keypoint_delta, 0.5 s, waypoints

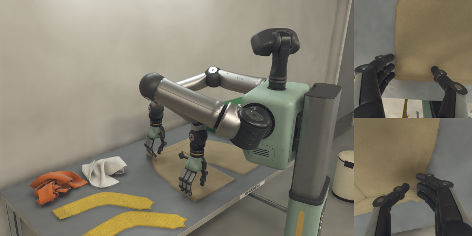R -94 771 1631, 0 100 0, -87 0 -50, 15, tips 0 -17 145, 23 16 147, 0 16 146, -23 16 146. L 89 782 1317, -3 100 -2, 73 4 68, 80, tips 0 50 145, 23 -48 147, 0 -48 147, -23 -48 147. Base. Camera 814, 1 34 94, 100 -2 0

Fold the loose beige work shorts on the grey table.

R501501498510500505489499493t500493500i500507500m500507500r500507500 L499498500505500503498501498t500500500i500499500m500500500r500500500 B500500500
